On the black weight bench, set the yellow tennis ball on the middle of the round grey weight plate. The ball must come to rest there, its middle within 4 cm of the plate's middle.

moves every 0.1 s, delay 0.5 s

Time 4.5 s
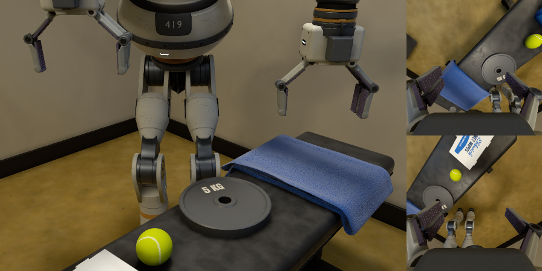C524 R452540400500600500400500498120e405465444 L551558400500600500400500498120e578470454

hold
L496502500499501500500
L490504500498503500500
L479508499496504501500
L468512499495505501500
L458516499494506501500
L452519498494507501500e474503483
L449521497493507502500e472506482
L449522497493507502500e469508482
L448522497493508502500
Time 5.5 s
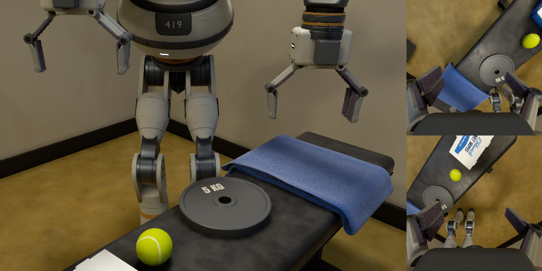C524 R452540400500600500400500498120e405465444 L545560400500600496400500502120e576469453

L449524497492508502500
L450525496492508502500
L451527495492508502500
L453528494493507502500e461520489
L455530493493507502500
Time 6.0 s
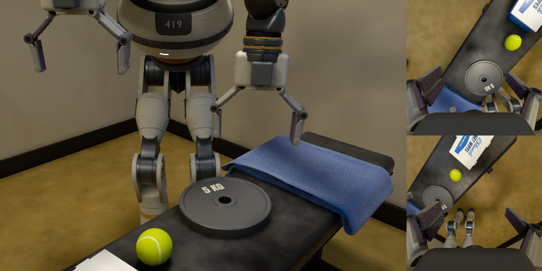C524 R452540400500600500400500498120e405464444 L521570399497599486401499514120e563471445

L459532492493506502500
L463534490494506502500
L472532490495505501500
L482527490496503501500
L491519493
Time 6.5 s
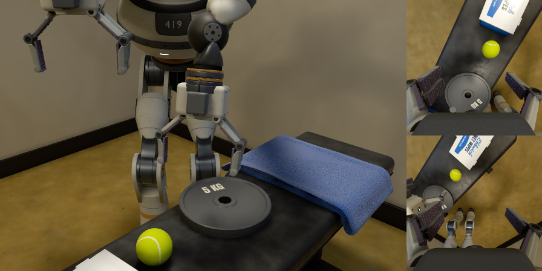C524 R452540400500600500400500498120e405464444 L497584397493597475404499527120e542478438

L497511495
L499505497
hold
hold
hold
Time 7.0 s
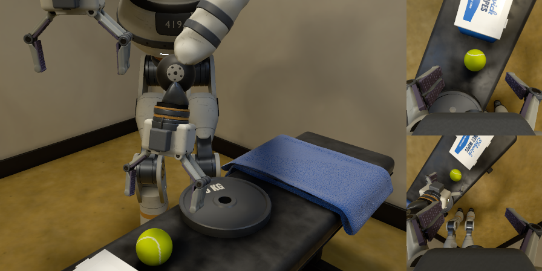C524 R452540400500600500400500498120e405464444 L482599393489594469406500534120e527493436

hold
L500506497500501500494
L499513494500501500489
L497522491500500500500
L496527489499499500484
L496528490
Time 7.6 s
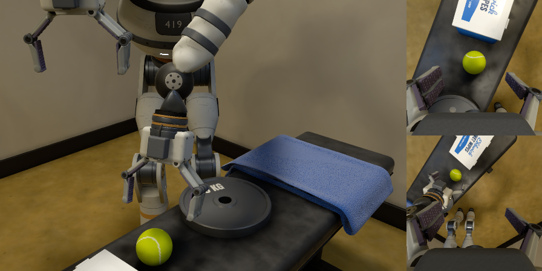C524 R452540400500600500400500498120e405464444 L482601392488594468406500535120e525496436

L497524491499500500494
L497517494
L499511496
hold
hold
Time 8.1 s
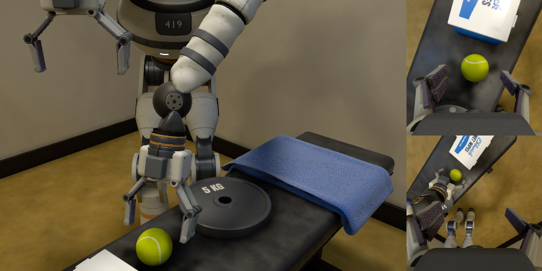C524 R452540400500600500400500498120e405464444 L481610388488594468406500535104e524505436

L500500499500500500500
L500500499500500500460
L500500500500500500460
L500500500500500500460
hold
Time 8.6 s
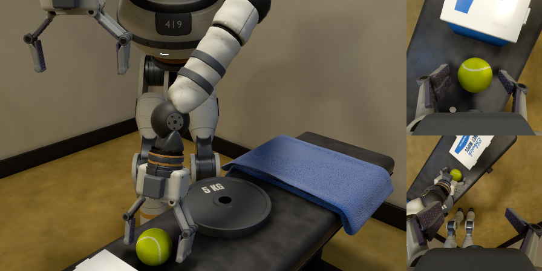C524 R452540400500600500400500498120e405464444 L480617386488594468406500535098e522516438

hold
L500500500500500500460
hold
hold
hold
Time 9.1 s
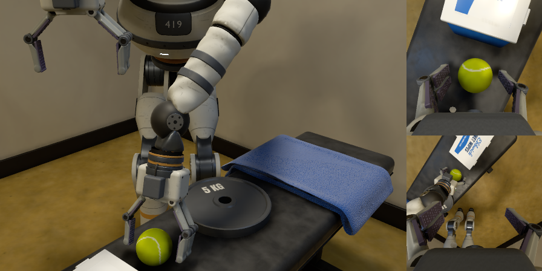C524 R452540400500600500400500498120e405465444 L480617386488594468406500535098e522516438

hold
hold
L500492501
L503484504e508481494
L511475513
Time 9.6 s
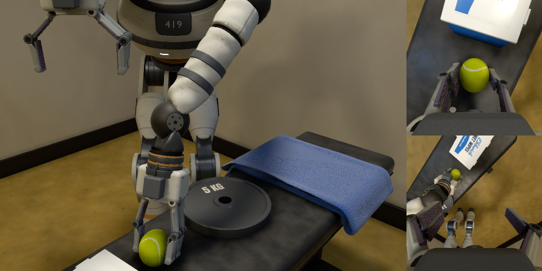C524 R452540400500600500400500498120e405465444 L480617386488594468406500535056e522516438

L520472524
L530475535e516448495
L537483543e527461497
L539491547e540479498
L539497548
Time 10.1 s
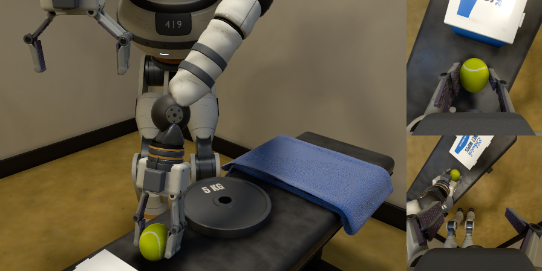C524 R452540400500600500400500498120e405465444 L481613387488594468406500535055e523512437

L536501546
L534506542
L529510536
L525513531
L519514523
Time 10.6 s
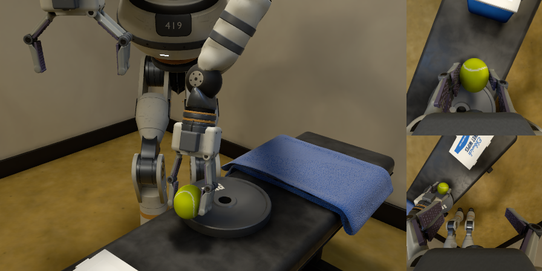C524 R452540400500600500400500498120e405465444 L497603405488594467406500535055e535492435

L514515516
L508513509
L504509504
L501505502
hold
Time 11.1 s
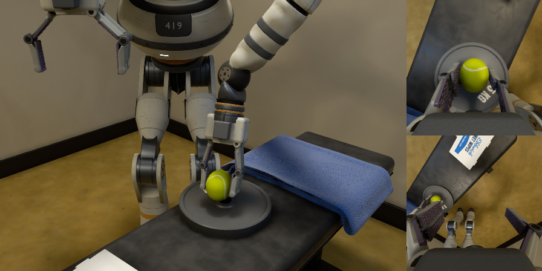C524 R452540400500600500400500498120e405465444 L511607424488594468406500535055e556497437

L500500500
hold
hold
L500500500500500500530
hold
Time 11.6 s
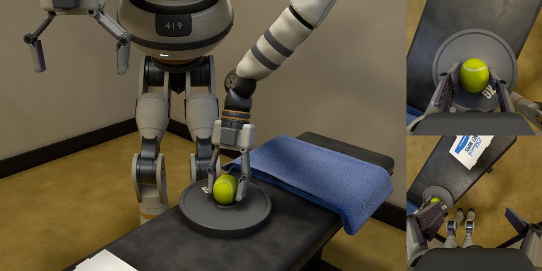C524 R452540400500600500400500498120e405465444 L514612427488594468406500535055e560503438

hold
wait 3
L500497501500500500507
L501492503
L502482505500500500506e503483501
L502470506e504471502
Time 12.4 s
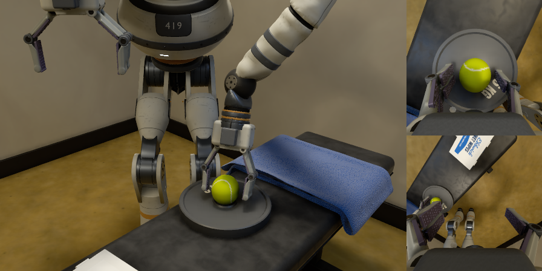C524 R452540400500600500400500498120e405465444 L515612427488594468406500535085e560503438

L502459507500500500507e506461504
L502453507e507456507
L502454505500500500506e505456510
L501456502
L501469502501500500507
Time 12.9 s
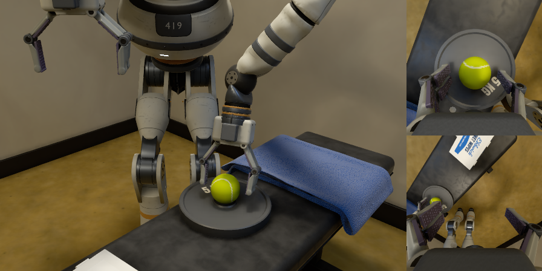C524 R452540400500600500400500498120e405465444 L515608428488594468406500535099e561500438

L500477500
L499487500
hold
hold
hold
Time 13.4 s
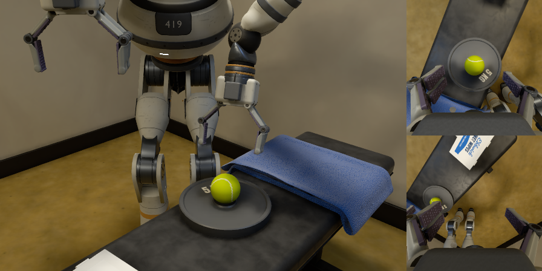C524 R452540400500600500400500498120e405465444 L516587431488594468406500535113e564479442

hold
hold
hold
hold
hold
